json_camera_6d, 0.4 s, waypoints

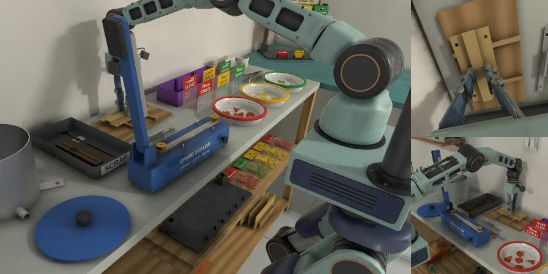R -265 -95 1124, -7 87 48, 86 30 -41, 23. Base. Camera 1307, 7 -87 -49
{"arm": {"position": [-0.265, -0.095, 1.124], "rotation": [0.504, -0.387, 0.772, 0.861, 0.299, -0.411], "gripper": 0.023}, "base": [0.000, 0.000, 0.000]}

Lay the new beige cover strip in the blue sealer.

{"arm": {"position": [-0.245, -0.119, 1.093], "rotation": [0.515, -0.383, 0.767, 0.854, 0.305, -0.421], "gripper": 0.020}, "base": [0.000, 0.000, 0.000]}
